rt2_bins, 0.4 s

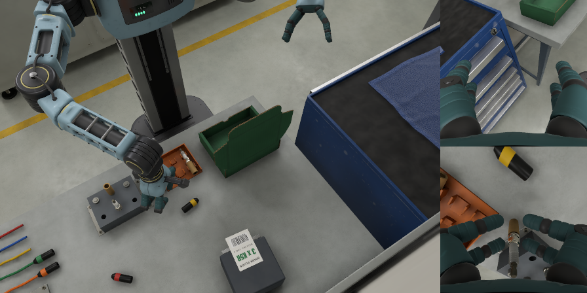R 582 -240 40, 0 0 -100, 71 -70 0, 21, tips 19 -19 109, 19 18 109, -19 19 109, -19 -19 109. L 391 380 140, 63 -49 -60, -73 -65 -22, 112, tips 19 66 131, 19 -66 131, -19 -66 131, -19 66 131. Base. Camera 1015 -265 935, -46 23 -86, 51 86 -5

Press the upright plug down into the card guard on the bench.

0 128 128 122 128 128 128 196 128 128 128 128 128 128 128 128 128 128 128 128 128 128 128 128 128 128 0 128 128 128 128 128 128 128 128 128 128 128 128 128 128 128
